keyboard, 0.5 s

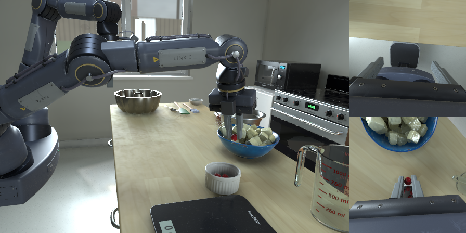R 169 222 642, 19 96 18, 87 -8 -49, 17. L -222 125 870, 0 100 0, 26 0 -97, 110. Camera 344, 1 27 96, 100 -3 0

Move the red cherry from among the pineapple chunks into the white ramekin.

R> a30 f33 s57 k9 j8 x2
